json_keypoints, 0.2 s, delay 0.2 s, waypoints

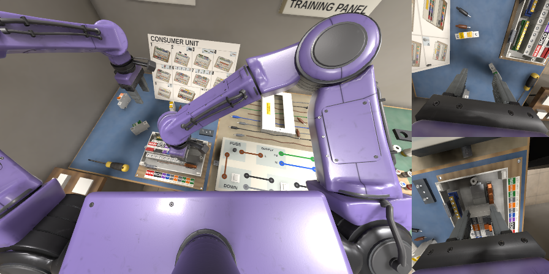R 300 86 86, 0 -1 -100, -98 20 0, 44. L 520 262 187, 0 -1 -100, -98 20 0, 57. Base. Head 0 64. Camera 112 1 619, 44 0 -90, -1 -100 0
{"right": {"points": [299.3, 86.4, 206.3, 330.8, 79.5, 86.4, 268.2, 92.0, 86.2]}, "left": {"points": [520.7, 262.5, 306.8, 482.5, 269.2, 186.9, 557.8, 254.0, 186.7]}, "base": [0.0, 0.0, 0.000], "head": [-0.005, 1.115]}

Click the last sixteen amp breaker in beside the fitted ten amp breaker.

{"right": {"points": [299.5, 83.2, 232.4, 336.9, 76.3, 112.3, 261.5, 91.3, 112.5]}, "left": {"points": [499.7, 283.4, 289.6, 463.7, 301.3, 169.8, 534.3, 264.1, 169.5]}, "base": [0.1, 0.0, 0.000]}
